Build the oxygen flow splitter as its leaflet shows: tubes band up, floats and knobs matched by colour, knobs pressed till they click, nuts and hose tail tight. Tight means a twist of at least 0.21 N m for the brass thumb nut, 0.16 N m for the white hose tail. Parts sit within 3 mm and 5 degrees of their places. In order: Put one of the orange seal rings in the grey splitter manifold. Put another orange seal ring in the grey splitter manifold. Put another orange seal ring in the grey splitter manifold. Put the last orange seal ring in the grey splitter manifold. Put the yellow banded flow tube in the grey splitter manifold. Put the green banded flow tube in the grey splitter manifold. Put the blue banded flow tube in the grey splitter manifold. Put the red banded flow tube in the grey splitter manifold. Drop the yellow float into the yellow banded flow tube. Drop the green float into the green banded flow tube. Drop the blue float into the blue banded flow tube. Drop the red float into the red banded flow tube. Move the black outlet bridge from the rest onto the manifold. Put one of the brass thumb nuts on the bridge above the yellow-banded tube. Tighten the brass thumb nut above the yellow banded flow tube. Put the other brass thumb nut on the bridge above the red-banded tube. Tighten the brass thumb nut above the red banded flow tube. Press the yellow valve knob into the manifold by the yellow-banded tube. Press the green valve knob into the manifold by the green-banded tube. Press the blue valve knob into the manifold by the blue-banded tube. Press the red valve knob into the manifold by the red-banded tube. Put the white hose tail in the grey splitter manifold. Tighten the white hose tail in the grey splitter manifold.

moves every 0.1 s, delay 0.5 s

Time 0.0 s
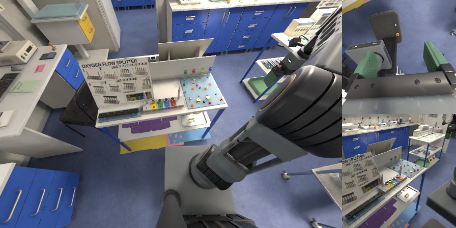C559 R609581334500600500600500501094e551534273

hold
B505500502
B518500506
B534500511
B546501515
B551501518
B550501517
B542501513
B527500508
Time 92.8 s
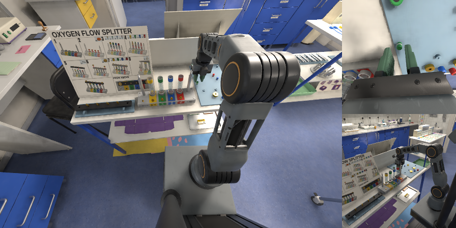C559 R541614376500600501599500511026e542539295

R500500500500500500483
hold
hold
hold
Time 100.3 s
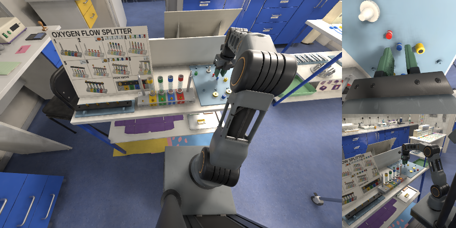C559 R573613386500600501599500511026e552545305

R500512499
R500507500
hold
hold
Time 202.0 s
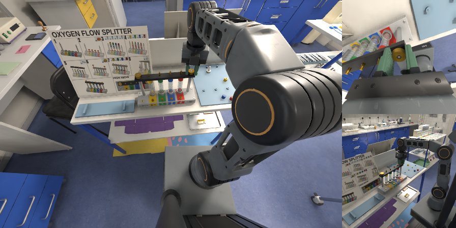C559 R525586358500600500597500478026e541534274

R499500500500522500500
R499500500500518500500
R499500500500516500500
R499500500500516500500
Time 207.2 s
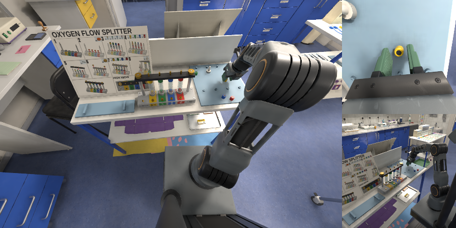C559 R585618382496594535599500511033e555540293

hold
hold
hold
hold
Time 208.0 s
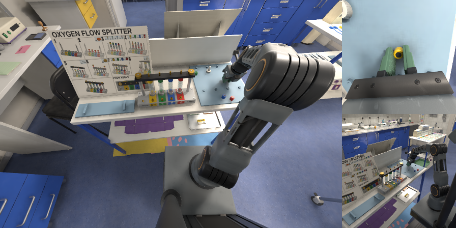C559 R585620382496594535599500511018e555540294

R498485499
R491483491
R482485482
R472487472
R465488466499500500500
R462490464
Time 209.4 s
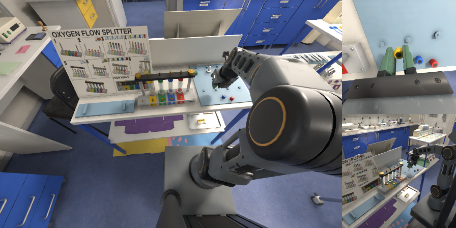C559 R559608358497594535599499510018e543533265

R447498487
R446499490
R446500493
R446500494
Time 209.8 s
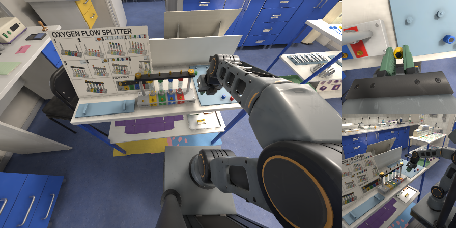C559 R540605347497594534599499510018e543535249

R445500495
R445501495
R447502496
R452503498
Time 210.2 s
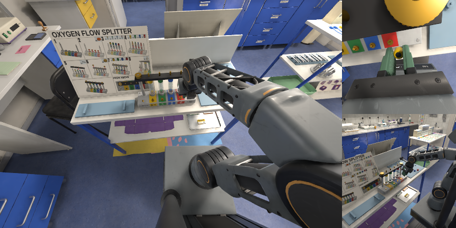C559 R515605341497594534599499510018e550535249

R459505501
R471506505
R482507507
hold
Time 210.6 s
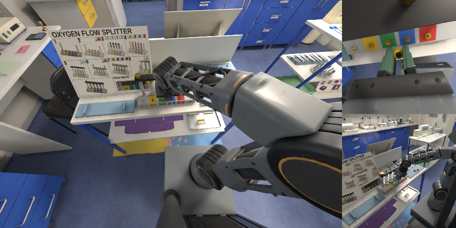C559 R493605339497594534599499510018e547533260

R497501502
R500500500
hold
hold
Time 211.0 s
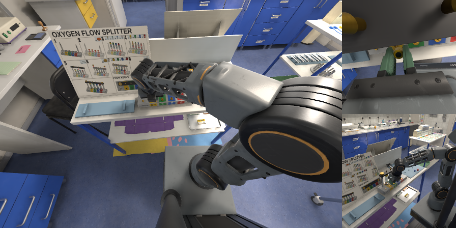C559 R481607340497594534599500511018e541533266

hold
R500504501
R499508501501500500500
R499509501
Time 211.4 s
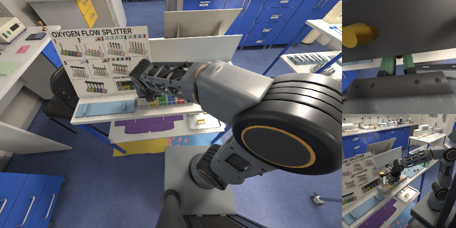C559 R479608341496594534599500511018e539533268

R500507501
R500506500
R500505500
R500503500
hold
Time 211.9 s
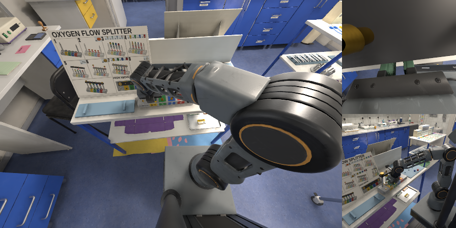C559 R479610341496594535599500511018e538533269

hold
R500502500
R500505501
R500507501
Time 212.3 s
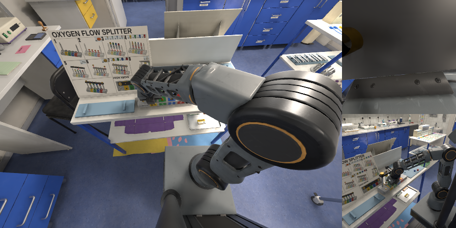C559 R479612341496594535599500511018e538534269

R500510501
R500512502
R500514502
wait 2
R500507500
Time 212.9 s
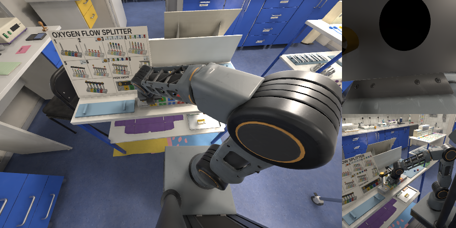C559 R479613342496593536599500511018e537534270

R500503500
R500500499
R500497499
hold
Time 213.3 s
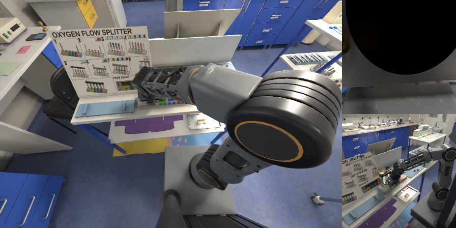C559 R479614342496593536599501511018e537534270

hold
R500499500
hold
hold
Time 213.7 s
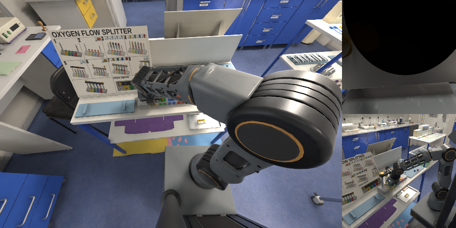C559 R479613341496594535599500511018e537534270

hold
R500502500
R500505500
R500506501
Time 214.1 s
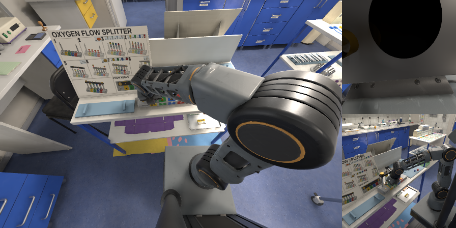C559 R479613341496594535599500511018e537534269

R500505501
R500508501
R500510501
R500512502
R500514502
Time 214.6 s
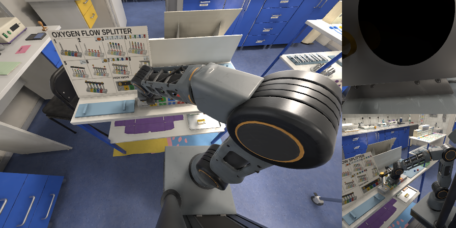C559 R479613341496594535599500511018e537534270

hold
R500511501
R500506501
R500502500
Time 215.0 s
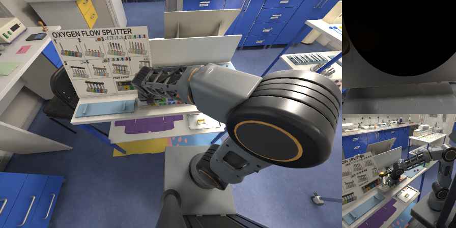C559 R479614342496593536599500511018e537534270

R500498499
R500494499
R500493499
hold
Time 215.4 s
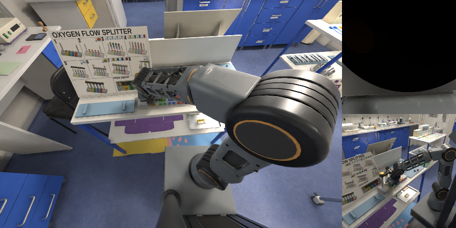C559 R479614342496593536599501511018e537534270

hold
R500499499500500500500
hold
hold
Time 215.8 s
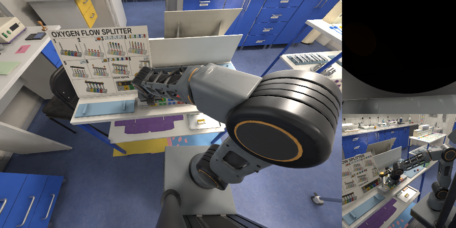C559 R479614341496594535599500511018e537534270

hold
R500500500500500500500
hold
hold
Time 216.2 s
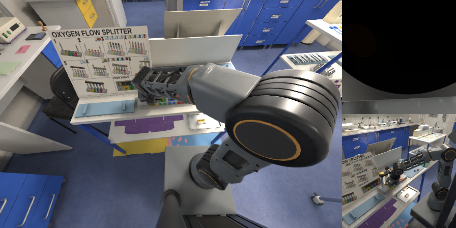C559 R479614342496594535599500511018e537534270

hold
R500500500500500500510
R500500500500500500509
hold
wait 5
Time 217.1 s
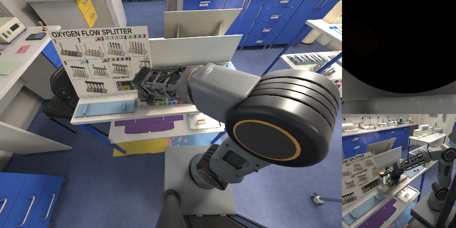C559 R479614342496594535599500511021e537534270

R500489499
R503478498
R513478496
R526485495500500500506
R540489498
R551491503
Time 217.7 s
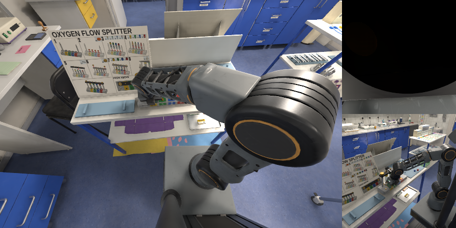C559 R479614342497594535599500511027e537534270

R556493507
R557494508
R557495509
R557496509
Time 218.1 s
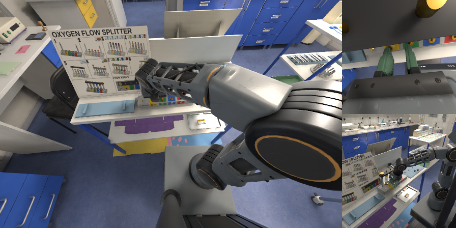C559 R489605340496594535599500511027e545533262

R556496509
R556495511
R555496516
R552498523
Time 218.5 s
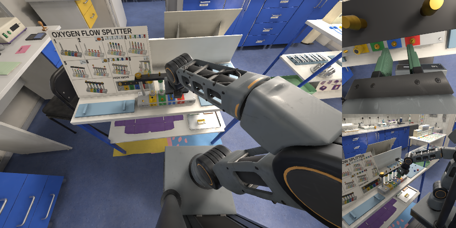C559 R513603343496594535599501511033e549535251

R541502534
R528506545
R512510553
R498511556
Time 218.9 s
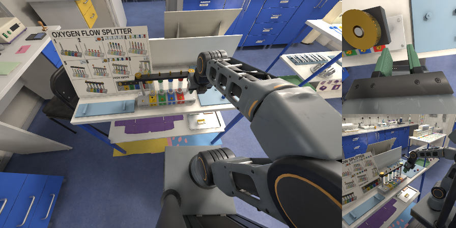C559 R534601347496594535599500511033e546535247

R489512556
R486514555
R486515551500500500500
R488515544
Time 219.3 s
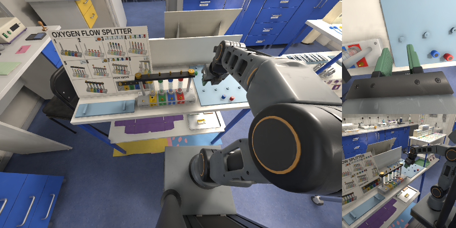C559 R549602362496594535599500511033e543533260

R491513532
R494512520
R497507509
hold
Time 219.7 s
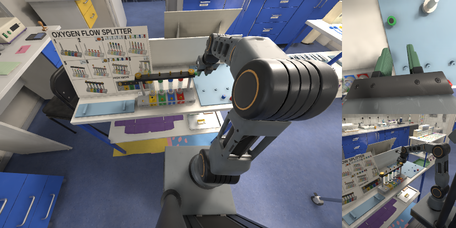C559 R545607384496594534599500511033e544536283

hold
hold
R499506501
R500511501
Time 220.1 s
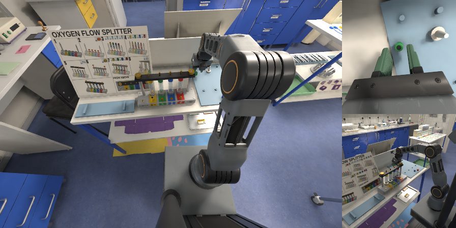C559 R542612396496594534599500511033e543541297

R500514501
R500511501
R500510500
R500509500
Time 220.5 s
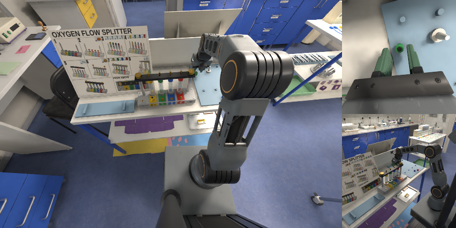C559 R542613397496594535599500511033e543541298

hold
R500502500
hold
R500500500500500500467
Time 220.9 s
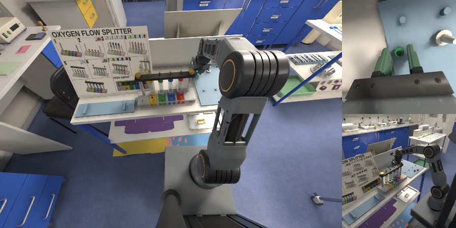C559 R542618397496594534599500511033e543542300

hold
hold
hold
hold
hold
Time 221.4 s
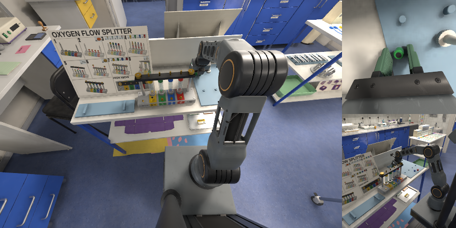C559 R542620397496594534599500511033e543542301

hold
hold
hold
hold
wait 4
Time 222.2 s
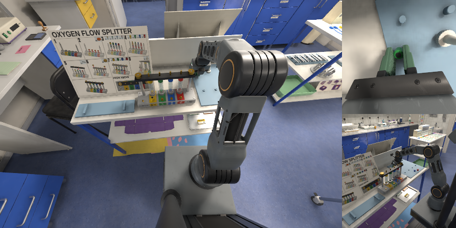C559 R542620397496594534599500511018e543542301

R500492500
R501484497
R504479484
R508479471
R511480458
R513481451
R514482447
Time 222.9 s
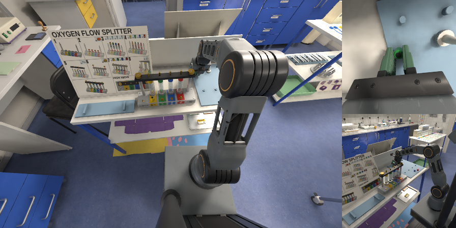C559 R542618397496594535599500511017e543542300

R513483446
R505485446
R495486447
R479491453
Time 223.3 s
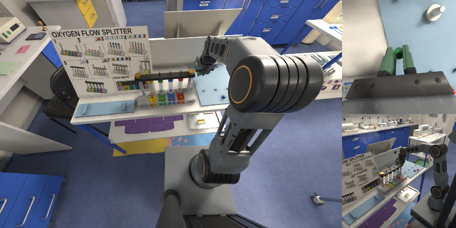C559 R546608380496594535599500511017e544535282

R464496461
R452500473
R446503483499500500500
R443506489
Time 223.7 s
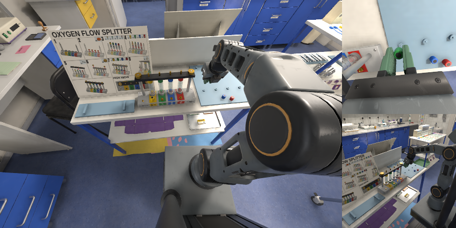C559 R549602361496594535599500511017e543533264

R443507490
R443506491
R443507492
R447508495
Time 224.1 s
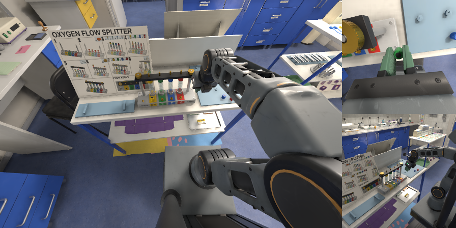C559 R530601346497594535599499510017e546535247

R454509498
R467510502
R480509505
R491505504
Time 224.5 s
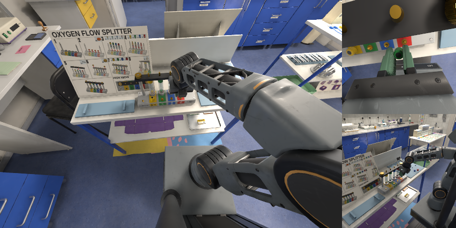C559 R506603342497594534599499510017e549534254

R497502502
hold
hold
R500505500
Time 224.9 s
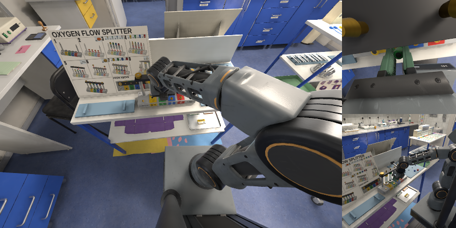C559 R492607342497594534599499510017e544533263

R500509500
R500510500
R500507500
R500506500501500499500
R500505500
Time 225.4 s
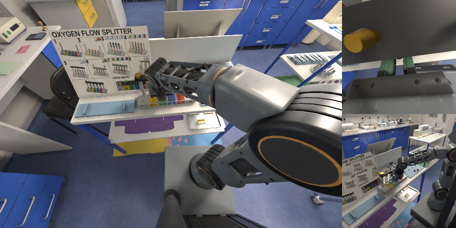C559 R491608343497594534599500510017e543533264

R500503500
hold
hold
R500503500
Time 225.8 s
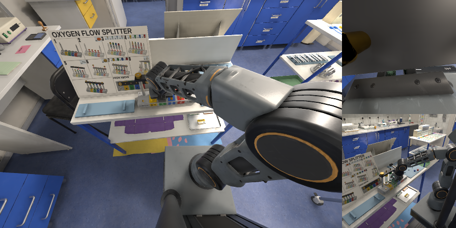C559 R491611343497594534599500510017e543533265

R500505501
R500507501
R500510501499500500500
R500512501
R500514502
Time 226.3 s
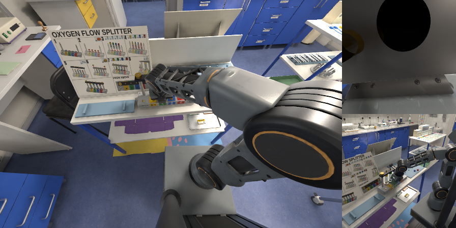C559 R491613343497594535599499510017e542533265

hold
hold
R500507501
R500503500
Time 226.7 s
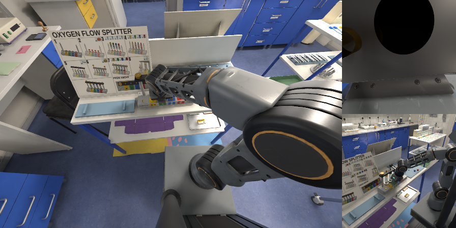C559 R491613343497593536599499510018e542533265

R500499500
R500496499
hold
hold
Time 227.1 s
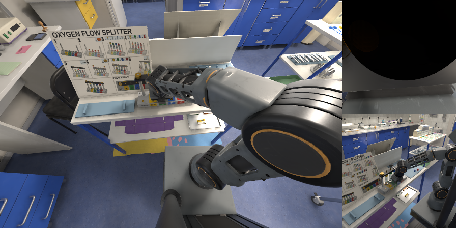C559 R491614343497593536599499510017e542533266

R500500500
hold
hold
hold
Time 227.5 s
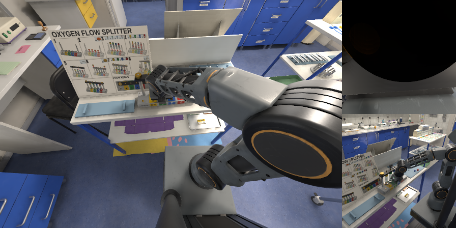C559 R491614343497594535599499510017e542533265

R500500499500500500510
hold
hold
hold
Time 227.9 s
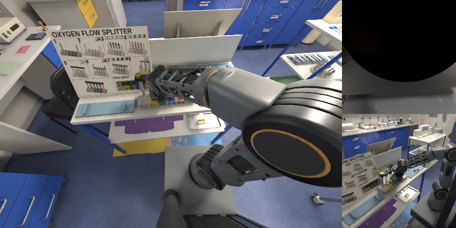C559 R491614343497594535599499510017e542533265

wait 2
R500490500
R502482500
R510482497
R521489494
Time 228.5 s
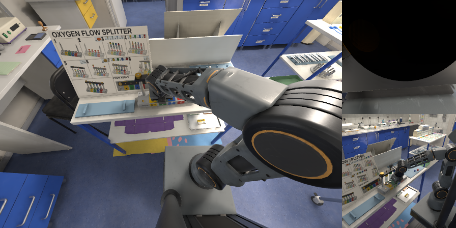C559 R491614343497594535599499510027e542533265

R536494496500501500500
R547498501500502500500
R552500505
R553502506500502500500
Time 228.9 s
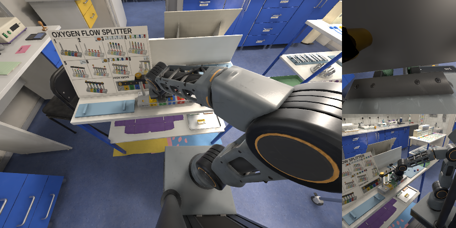C559 R491610343497594535599499510027e543533264

R554503507
R554503508500502499500
R553503508
R553503508500502499500
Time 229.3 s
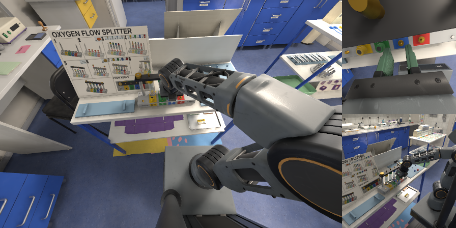C559 R505607341497594535600500509027e549534255

R554503507
R554503508500502500500
R553503508
R552504508500502499500
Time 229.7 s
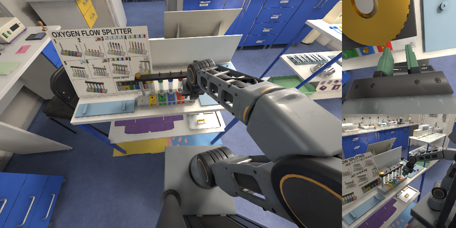C559 R527607344497594535600500507027e547535248

R547505507
R541507506500502499500
R529508504
R518508503
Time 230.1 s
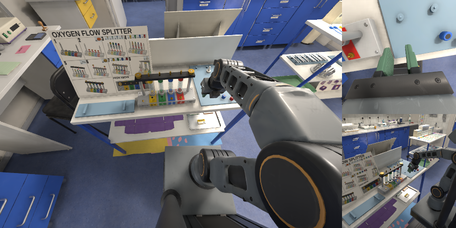C559 R553609347498594535600501505027e540534252

R508505502
R503502501
hold
hold
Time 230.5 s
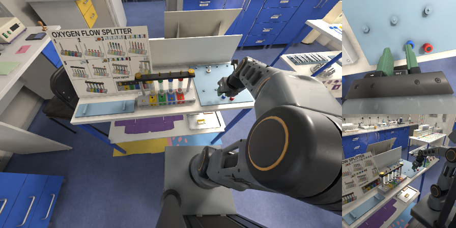C559 R569611349499594535600500503027e541533258

R499505500
R499510499
R499513499
R500512500
